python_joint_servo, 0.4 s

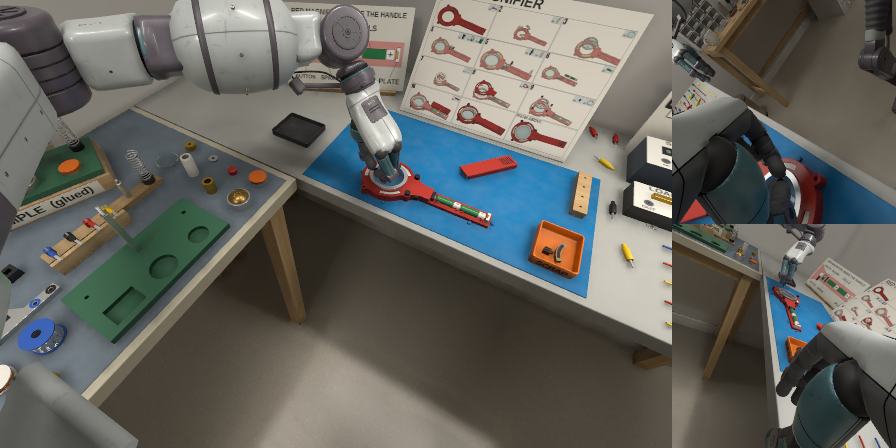R joints 60 91 -44 116 128 -50 -60, 541 -378 68, 1 19 -98, 39 90 18, 38, tips 21 29 153, 30 87 155, 6 87 154. L joints 108 54 -87 101 118 -68 -84, 669 177 45, 15 -8 -98, 48 88 0, 0, tips 24 -46 133, 27 -73 135, 9 -55 84. Torso joints 420. Base. Camera 208 34 500, 53 27 -80, 46 -89 0
right.servo_j([1.042, 1.580, -0.759, 2.019, 2.236, -0.868, -1.043])
right.gripper.move(0.038)
right.move_thumb(0.021, 0.029, 0.153)
right.move_index(0.030, 0.087, 0.155)
right.move_middle(0.006, 0.087, 0.154)
left.servo_j([1.886, 0.949, -1.512, 1.755, 2.055, -1.195, -1.467])
left.gripper.move(0.000)
left.move_thumb(0.024, -0.046, 0.133)
left.move_index(0.027, -0.073, 0.135)
left.move_middle(0.009, -0.055, 0.084)
torso.move(0.420)
base.move(0.000, 0.000, 0.000)

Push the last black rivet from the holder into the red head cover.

right.move_thumb(0.022, 0.029, 0.154)
right.move_index(0.030, 0.088, 0.155)
left.servo_j([1.885, 0.956, -1.512, 1.763, 2.054, -1.194, -1.466])
left.move_thumb(0.024, -0.047, 0.132)
left.move_index(0.027, -0.072, 0.134)
